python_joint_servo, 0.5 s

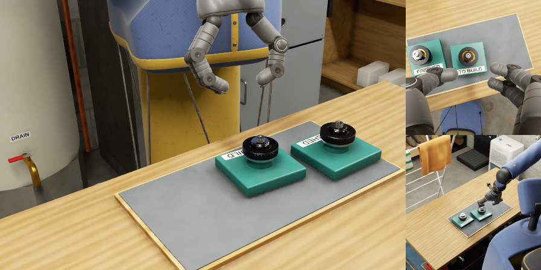R joints 129 25 -110 140 -71 -4 -70, 585 -57 157, 43 2 -90, 4 -100 -1, 53, tips 0 -38 163, 15 38 166, -15 38 166. Torso joints 579. Camera 1311 -288 494, -85 19 -49, 23 97 -3
arm.servo_j([2.246, 0.443, -1.925, 2.452, -1.234, -0.072, -1.215])
arm.gripper.move(0.053)
arm.move_thumb(0.000, -0.038, 0.163)
arm.move_index(0.015, 0.038, 0.166)
arm.move_middle(-0.015, 0.038, 0.166)
torso.move(0.579)

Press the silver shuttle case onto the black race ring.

arm.servo_j([2.266, 0.435, -1.928, 2.472, -1.235, -0.079, -1.191])
arm.gripper.move(0.060)
arm.move_thumb(0.000, -0.042, 0.168)
arm.move_index(0.015, 0.041, 0.169)
arm.move_middle(-0.015, 0.041, 0.169)
